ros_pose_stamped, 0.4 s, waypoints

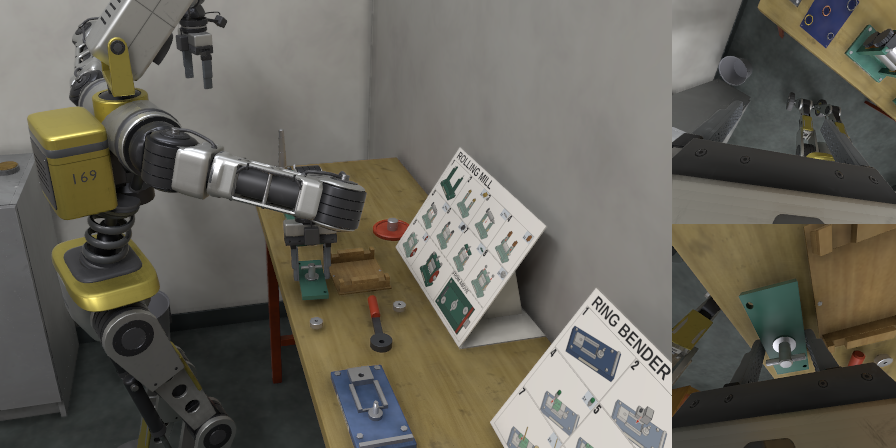R 344 -202 33, -11 -23 -97, 91 -43 0, 56. L 339 342 342, 0 0 -100, 0 -100 0, 110. Base. Camera -307 -1277 815, 49 74 -46, 83 -55 1
right_pose: {position: {x: 0.3442, y: -0.2023, z: 0.0331}, orientation: {x: 0.837, y: 0.532, z: -0.106, w: 0.067}}
right_gripper: {position: 0.0558}
left_pose: {position: {x: 0.3393, y: 0.3420, z: 0.3423}, orientation: {x: 1.000, y: 0.001, z: -0.001, w: 0.000}}
left_gripper: {position: 0.1100}
base: {forward: 0.0000, left: 0.0000, turn_left: 0.000}

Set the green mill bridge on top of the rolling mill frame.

right_pose: {position: {x: 0.3575, y: -0.1782, z: 0.1219}, orientation: {x: 0.840, y: 0.529, z: -0.104, w: 0.065}}
right_gripper: {position: 0.0478}
left_pose: {position: {x: 0.3382, y: 0.3423, z: 0.3427}, orientation: {x: 1.000, y: 0.001, z: 0.000, w: 0.001}}
base: {forward: 0.0006, left: 0.0000, turn_left: 0.000}
